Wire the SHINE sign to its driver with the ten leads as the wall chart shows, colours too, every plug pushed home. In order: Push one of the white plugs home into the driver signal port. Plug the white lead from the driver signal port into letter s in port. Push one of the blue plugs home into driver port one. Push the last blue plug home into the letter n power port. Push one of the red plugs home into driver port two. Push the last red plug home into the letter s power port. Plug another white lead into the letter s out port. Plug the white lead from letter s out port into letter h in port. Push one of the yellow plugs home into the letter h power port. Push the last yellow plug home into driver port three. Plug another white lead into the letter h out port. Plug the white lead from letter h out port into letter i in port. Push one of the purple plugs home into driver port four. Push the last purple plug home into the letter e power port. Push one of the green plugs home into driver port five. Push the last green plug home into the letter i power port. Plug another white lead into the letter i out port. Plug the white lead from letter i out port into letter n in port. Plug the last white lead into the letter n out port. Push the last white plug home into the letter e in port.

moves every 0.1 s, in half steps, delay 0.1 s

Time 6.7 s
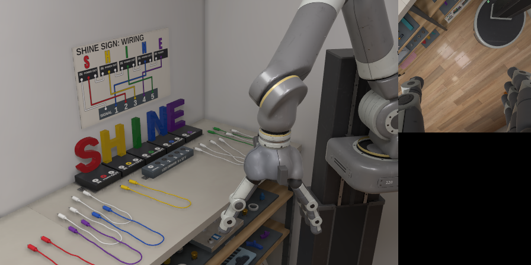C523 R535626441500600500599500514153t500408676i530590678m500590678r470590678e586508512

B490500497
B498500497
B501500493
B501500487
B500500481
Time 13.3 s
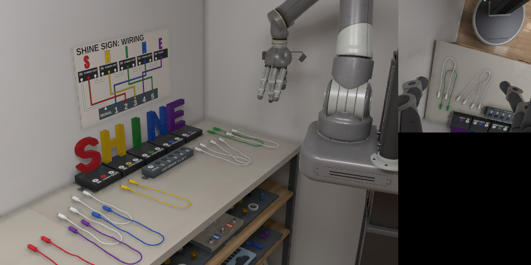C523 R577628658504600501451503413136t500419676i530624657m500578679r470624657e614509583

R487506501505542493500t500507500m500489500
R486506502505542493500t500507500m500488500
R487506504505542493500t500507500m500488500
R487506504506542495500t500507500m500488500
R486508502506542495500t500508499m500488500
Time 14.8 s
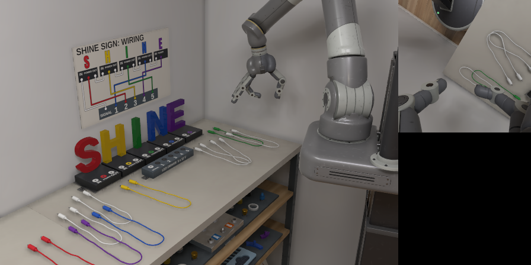C523 R566635661519598502404518520045t500458668i530624657m500526660r470624657e599513591

R484510504508542503500t500509493m500496500
R484510504508542503500t500507498
R484510504510540505500t500505500
R484510504510540505500t500505500
R484510504511542506500m500499500
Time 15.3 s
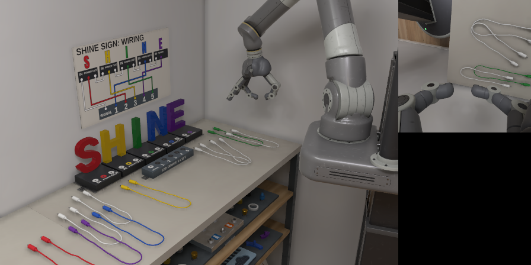C523 R561638662517598503419513558028t500470658i530624657m500522660r470624657e596515592

R484510504511540509500t500506498i500496503m500492496r500496503
R483512502511540509500t500501500i500501500m500499500r500501500
R483512502511540509500t500505498i500497503m500492497r500497503e499500501
R481512503511540512500t500501501i500502498m500504502r500502498
R483514505512540513500i500501499r500501499
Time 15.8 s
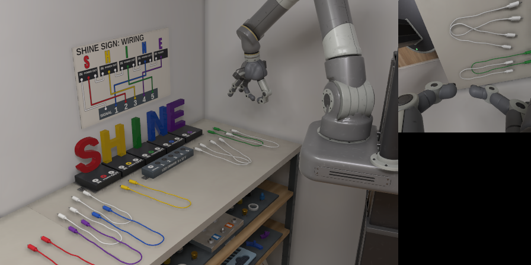C523 R556641663512599507448500585018t500476657i530623658m500516658r470623658e595515592

R481514503512540513500t500500501
R480514502511538515500
R481514503512538516500
R481514503515538516500
R479516503516536518500
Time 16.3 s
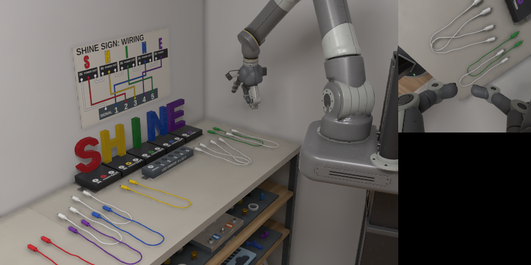C523 R551645664502599516485485598022t500476658i530624657m500521660r470624657e592514590

R477516505515536519500
R477518505515536522500
R477520505516534523500
R476520503517532522500
R476520503517530522500
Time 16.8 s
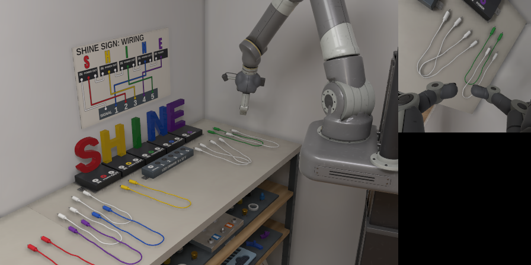C523 R545650666491595531523472593022t500476658i530624657m500521660r470624657e587513587

R479520503515526522500
R481518503512522519500
R481518503513520518500
R480520502513520518500
R479520503513520520500
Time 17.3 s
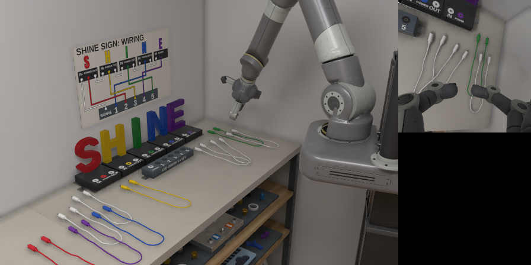C523 R538655667482587546549468581022t500476658i530624657m500521660r470624657e573515582

R478522506515520522500
R473528509517520525500
R467536508520522528500
R464542511521520532500
R464548511523518534500
